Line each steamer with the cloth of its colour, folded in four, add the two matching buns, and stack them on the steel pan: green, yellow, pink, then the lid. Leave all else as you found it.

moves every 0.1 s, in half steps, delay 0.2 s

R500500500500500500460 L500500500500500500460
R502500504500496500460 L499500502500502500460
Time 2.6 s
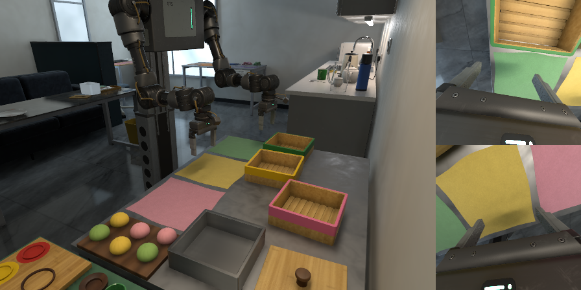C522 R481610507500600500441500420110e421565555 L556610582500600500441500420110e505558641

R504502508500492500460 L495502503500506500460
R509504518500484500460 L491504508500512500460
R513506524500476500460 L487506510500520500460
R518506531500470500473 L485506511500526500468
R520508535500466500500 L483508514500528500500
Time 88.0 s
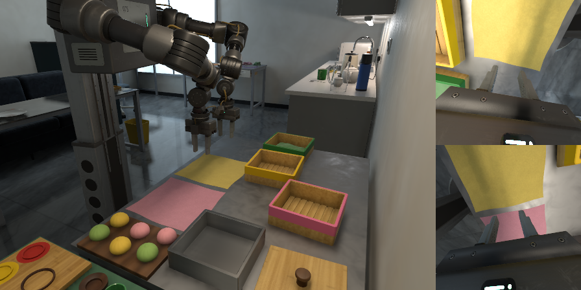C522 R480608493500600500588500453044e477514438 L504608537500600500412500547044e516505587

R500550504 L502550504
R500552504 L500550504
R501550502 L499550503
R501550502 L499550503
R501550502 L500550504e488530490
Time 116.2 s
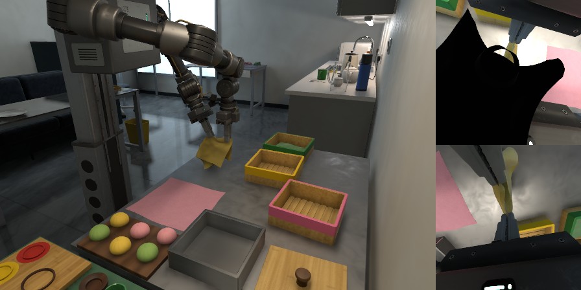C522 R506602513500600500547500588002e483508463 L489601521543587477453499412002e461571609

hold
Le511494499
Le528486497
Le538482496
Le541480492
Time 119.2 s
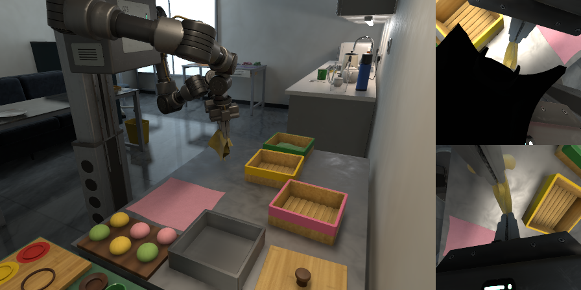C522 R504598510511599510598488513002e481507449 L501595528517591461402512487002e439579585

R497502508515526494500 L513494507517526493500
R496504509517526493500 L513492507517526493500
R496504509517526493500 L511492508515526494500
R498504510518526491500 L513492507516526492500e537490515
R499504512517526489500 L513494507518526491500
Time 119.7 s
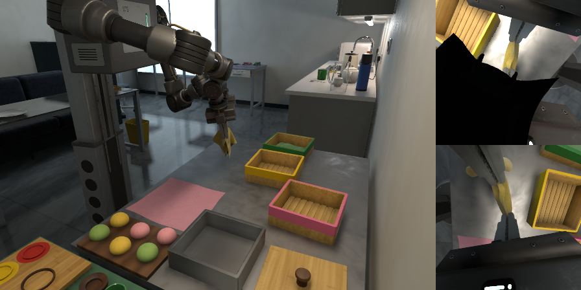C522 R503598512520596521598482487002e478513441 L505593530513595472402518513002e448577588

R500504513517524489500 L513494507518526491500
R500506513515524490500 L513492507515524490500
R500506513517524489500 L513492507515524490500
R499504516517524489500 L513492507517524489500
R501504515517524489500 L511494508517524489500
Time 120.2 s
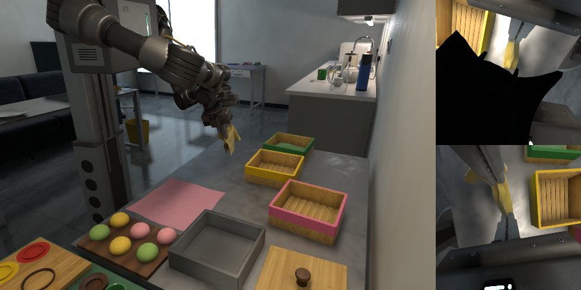C522 R504600516535589529590477462002e472522435 L508591532517597483410522538002e457574591

R501504520517524489500 L511494508516524487500
R503504519516524487500 L513494507516526487500
R503504519516524487500 L513494507516524487500
R508504520518522486500 L513492507516522487500
R513504520519518484500 L515490508518518486500
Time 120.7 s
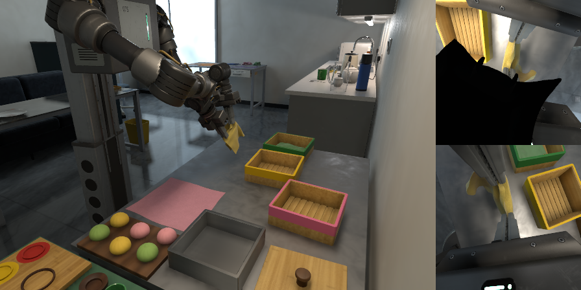C522 R504601521552579532575477438002e466532433 L512590534526596494425524562002e463571595

R523504522520512483500e485518497 L522488511520512483500
R535500524523506479500e494510501 L527486513521506480500
R541498526522500477500e497508506 L529486517521500480500
R540498524519496476500e497510511 L528486515519496481500
R533496519517494480500 L522488511516496483500
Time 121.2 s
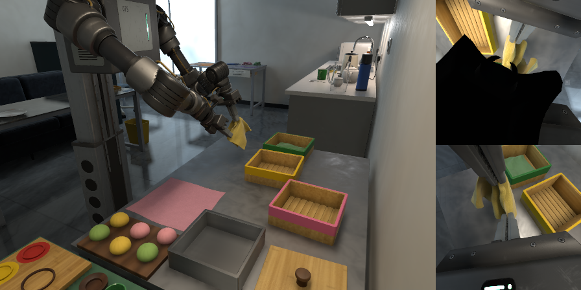C522 R512601527566563541566478428002e463538433 L518587537542590510434522571002e474565600

R522496511510494486500 L514492509510496488500
R512498505505496493500 L507496505503498494500
R505498502503498496500
L501500502502500499500
R500500500
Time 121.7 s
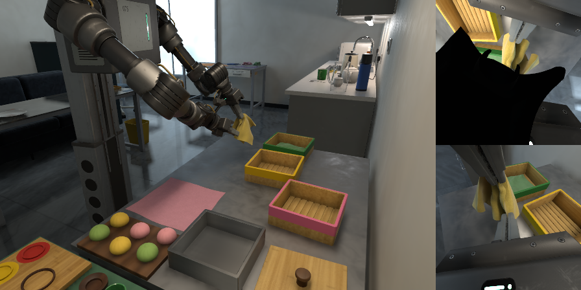C522 R516601530570554547566477428002e462539435 L521585538548586516434523571002e480560602

hold
hold
hold
L498498501
hold
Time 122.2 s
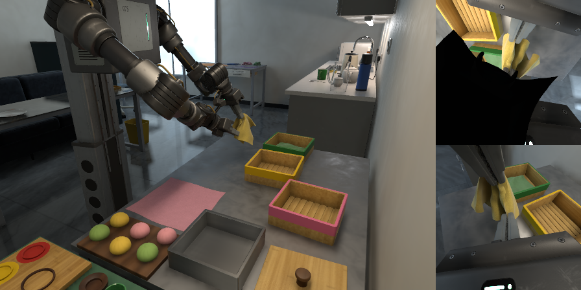C522 R516601529570553548566477429002e462539435 L521585539548586517434523572002e480560602

hold
hold
hold
hold
hold
hold
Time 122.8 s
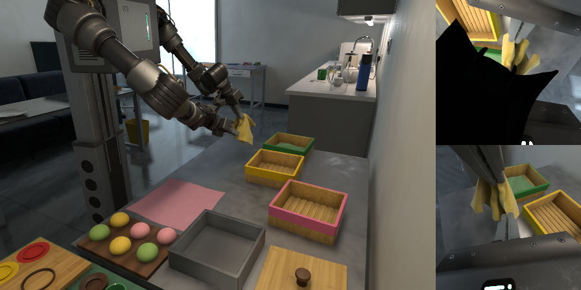C522 R516601530570553548566477429002e462539435 L521585539548586517434523572002e480560602

R500500500500500500538
hold
hold
hold
hold
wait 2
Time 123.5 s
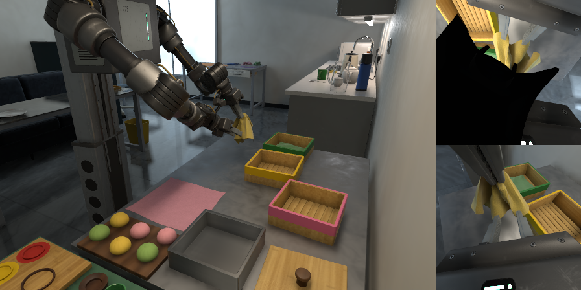C522 R516601530570553548566477429040e462539435 L521585539548586517434523572002e480560602

hold
hold
hold
hold
hold
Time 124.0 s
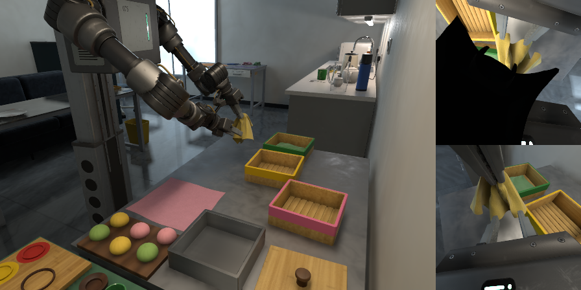C522 R516601530570553548566477429040e462539435 L521585539548586517434523572002e480560602

hold
hold
R494494497 L499500498
R486490491
R479482486
R473478483 L500500500498500501500
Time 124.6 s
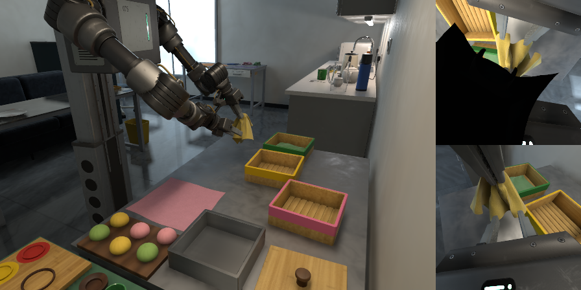C522 R516600529570553548566477429040e462539434 L521585539548586517434523572002e480560602

R473482483501498502500 L500500500494500501500
R477490482502494504500e499484471 L499500498490496503500
R481498485504488507500 L499498498486494503500
R485504485505484509500 L499494498479492504500e486510507
R488506486506482511500 L497490499477490503500
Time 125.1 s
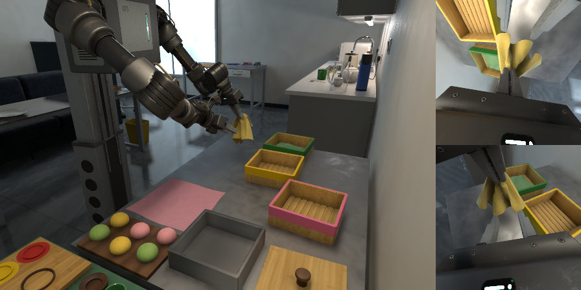C522 R509596524566555551570480431040e461535426 L521585538546588512432527568002e478562602

R488508486506482511500 L496488500477490503500
R491510487506482511500 L496484500478490505500
R494514488506482511500 L496480502478490505500
R497520486505482509500 L496478502478490505500
R502526486505482509500 L495476503477490503500
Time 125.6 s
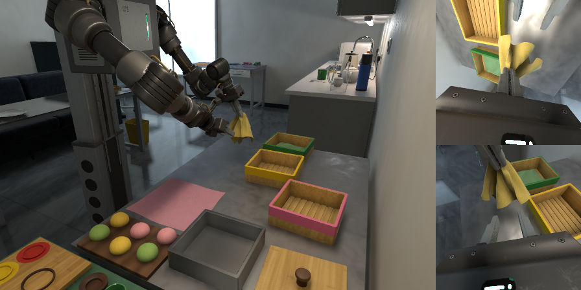C522 R506599521552557564581490443040e460530420 L520581538542591497425537554002e472565604

R504530487506482511500 L496474505478490505500
R505532488505482509500 L496472505479490504500
R504528491502486508500 L496478505484492504500
R504518495500492504500e507496510 L497484504489494501500
R503508496501496502500e505496506
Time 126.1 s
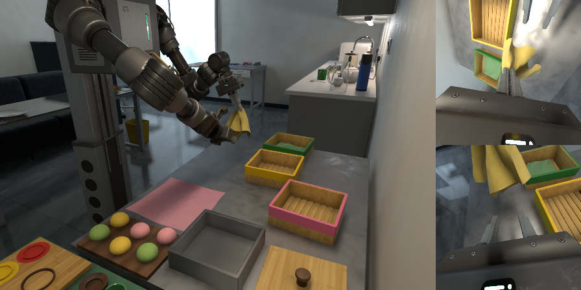C522 R507606517538558572589498455040e461529420 L519575539540590484419543541002e467568603

R502504499 L500498500
hold
hold
R500498500
hold
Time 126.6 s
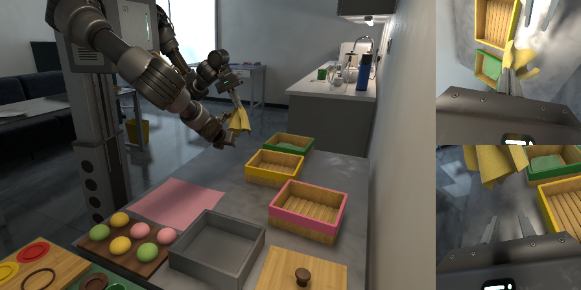C522 R508608517535558574590500457040e462529421 L518574539540590482419544538002e467568603

hold
R499500503503502501496
R499498507507504501500
R499496512513508502500
R499496516517510502500
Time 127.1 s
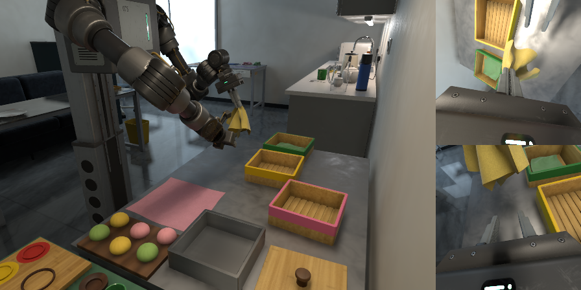C522 R508607518535556574590501456036e461530421 L519574539540590482419544538002e467568603

R499496519520512503500
R497494520522512504500
R499494519522512504500
R499494519522512504500
R499494519522512504500
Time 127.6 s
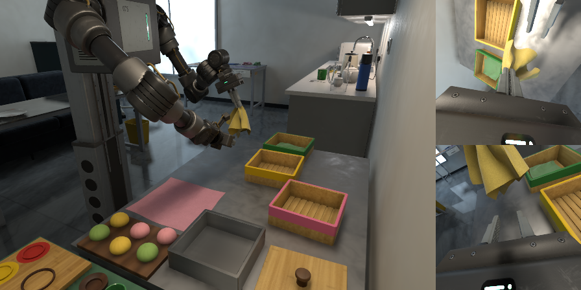C522 R508606523542543580584514448036e455538421 L518574539540590482419544538002e467568603

R499494519522512504500
R499494519522512502500
R499494519522514502500e480532517
R497494520522514504500e481532519
R497494520522512504500e477534521
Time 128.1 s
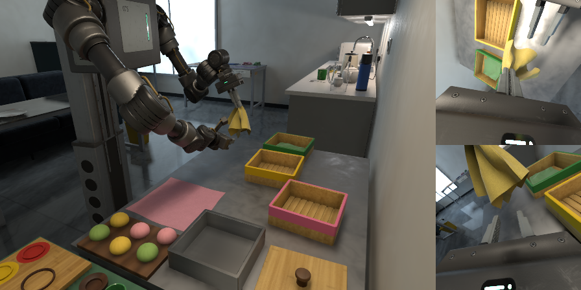C522 R507605527550529582578527443036e449547425 L518574539540590482419544538002e467568603

R500494518520512503500
R501494515520512503500
R499496512515508503500
R497498508510504502500
R500498504504502500500
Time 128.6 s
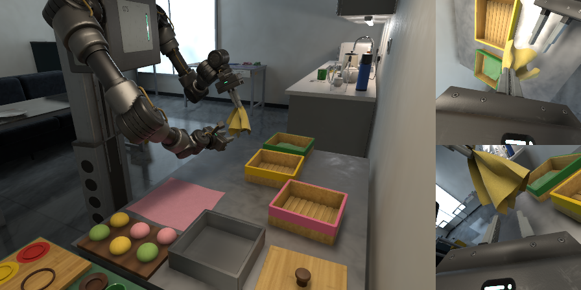C522 R507603532557517581571540442036e443555430 L518574539540590482419544538002e467568603

hold
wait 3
R498502501
R498502505
R498504513
R499504516
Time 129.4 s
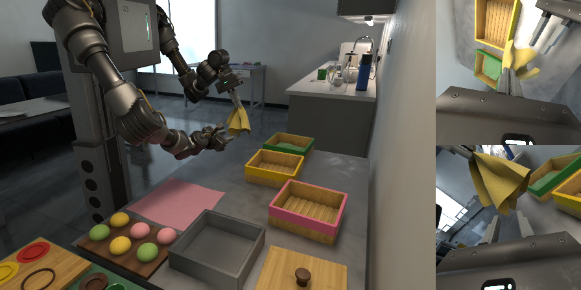C522 R507603533557515580570542442036e443556431 L518574539540590482419544538002e467568603

R502504517
R504504516
R507504514
R510504515
R511502517
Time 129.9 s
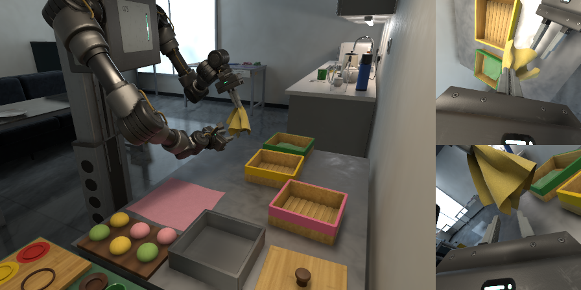C522 R507604537557515580570542442036e443558435 L518574539540590482419544538002e467568603

R511502517
R512502514
R510502515
R508502511
R504502507
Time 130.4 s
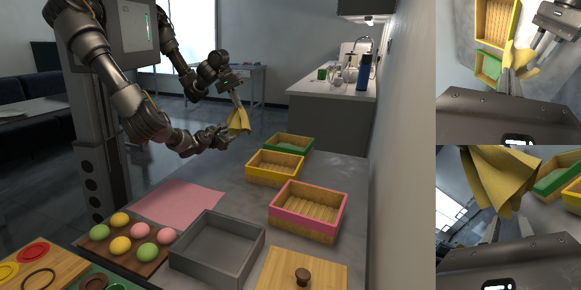C522 R510605541557515580570542442036e445559440 L519574539540590482419544538002e467568603

R502500504
hold
hold
R500500500500500500464
hold
hold
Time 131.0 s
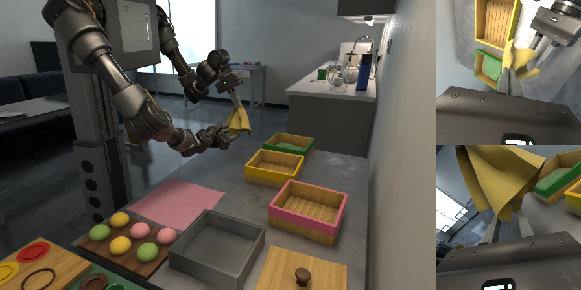C522 R511605542557515580570542442036e445559441 L518574539540590482419544538002e467568603

hold
hold
hold
hold
hold
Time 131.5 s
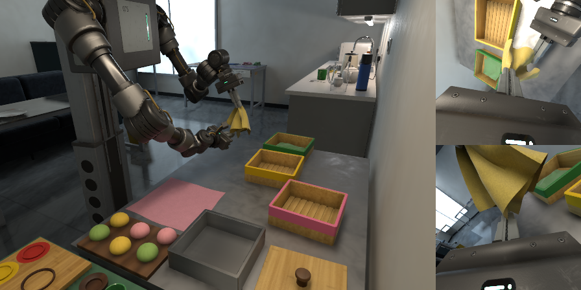C522 R511605542557515580570542442002e445559441 L518574539540590482419544538002e467568603

hold
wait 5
R498500496496500497500
R495500494491498496500
R493500490482494491500
R493500486474492489500
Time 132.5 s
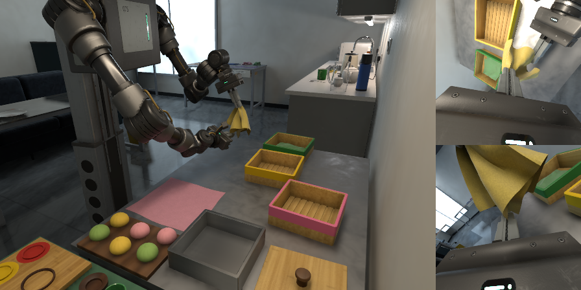C522 R511605542558516580571540441002e445558440 L519574539540590482419544538002e467568603

R493498481470490486500e529464469
R490496480469490484500e530460471
R492492480469490484500
R493490481469490484500
R491488482469490484500
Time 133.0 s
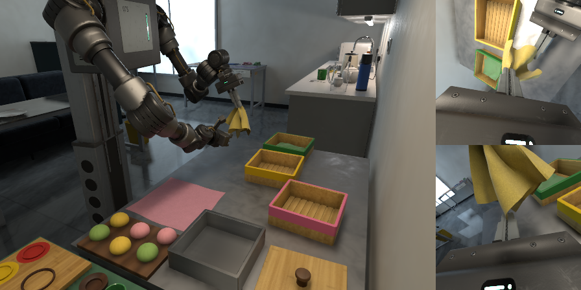C522 R509605537554529579579516440002e452549433 L519574539540590482419544538002e467568603

R493488481468490485500
R494486480468490485500
R494484480469490484500
R494484480469490484500
R494484480468490487500e528454490
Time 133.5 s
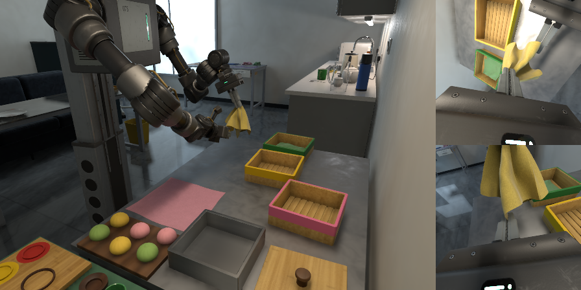C522 R507601532553543573584488447002e458539427 L519574539540590482419544538002e467568603

R496482479469492489500e530452493
R496482479469494493500
R496480479470502502500
R495478478470508511500
R495474478469512514500
